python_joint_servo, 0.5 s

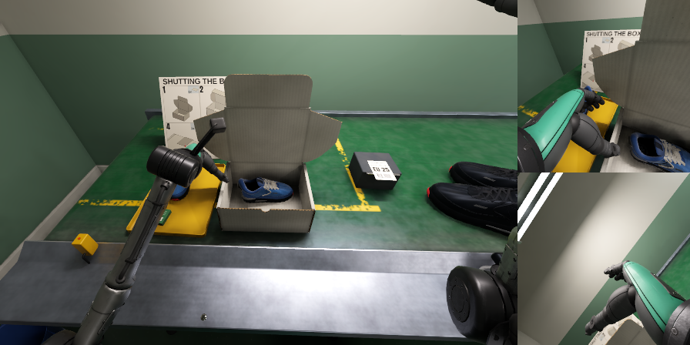R joints 47 20 7 138 30 -76 98, 485 -195 554, 63 77 13, 76 -64 11, 96, tips 15 -12 123, 21 106 124, 4 106 125, -13 107 122, -28 104 102. L joints 24 13 -19 117 -5 -82 71, 569 138 145, 41 -38 -83, -76 -64 -9, 85, tips 15 3 124, 21 -97 126, 4 -97 126, -13 -97 122, -27 -96 106. Torso joints 253. Base. Head 2 35. Camera 138 3 514, 75 3 -66, 3 -100 0
right.servo_j([0.812, 0.343, 0.124, 2.401, 0.515, -1.319, 1.719])
right.gripper.move(0.096)
right.move_thumb(0.015, -0.012, 0.123)
right.move_index(0.021, 0.106, 0.124)
right.move_middle(0.004, 0.106, 0.125)
right.move_ring(-0.013, 0.107, 0.122)
right.move_little(-0.028, 0.104, 0.102)
left.servo_j([0.419, 0.219, -0.323, 2.047, -0.094, -1.439, 1.241])
left.gripper.move(0.085)
left.move_thumb(0.015, 0.003, 0.124)
left.move_index(0.021, -0.097, 0.126)
left.move_middle(0.004, -0.097, 0.126)
left.move_ring(-0.013, -0.097, 0.122)
left.move_little(-0.027, -0.096, 0.106)
torso.move(0.253)
base.move(0.000, 0.000, 0.000)
head.move(0.035, 0.611)

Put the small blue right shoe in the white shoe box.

right.servo_j([0.816, 0.343, 0.123, 2.399, 0.516, -1.321, 1.720])
left.servo_j([0.540, 0.221, -0.294, 1.910, -0.185, -1.628, 1.507])
left.move_index(0.021, -0.097, 0.125)
left.move_little(-0.028, -0.097, 0.106)
